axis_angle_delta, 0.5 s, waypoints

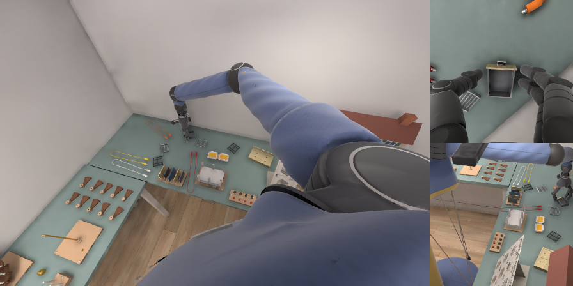R 911 -230 37, 0 0 -100, 98 -21 0, 76, tips 0 -50 176, 15 48 178, -15 48 178. Base. Camera 125 -42 936, 53 -30 -80, -49 -87 0

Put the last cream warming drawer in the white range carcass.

position: 0.0 0.0 -0.8; rotation: -0.11 -0.96 0.27 0.2; gripper: 5.9; thumb: 0.0 0.9 0.0; index: 0.0 -0.9 0.0; middle: 0.0 -0.9 0.0
